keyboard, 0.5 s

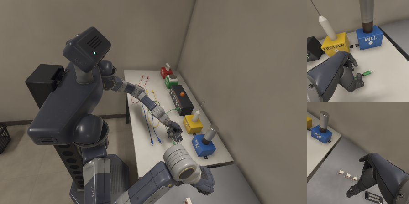R 228 568 208, 0 100 0, 99 0 11, 72, tips 15 -12 123, 16 105 124, 6 44 74, -10 40 66, -21 39 60. L 260 831 587, 16 91 -39, -93 0 -38, 12, tips 17 -28 106, 17 -66 108, 6 -43 74, -10 -40 66, -22 -39 60. Base. Camera 872, 9 66 74, 99 -14 0

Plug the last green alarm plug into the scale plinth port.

R> x1 L> a1 f6 s8 e1 x1
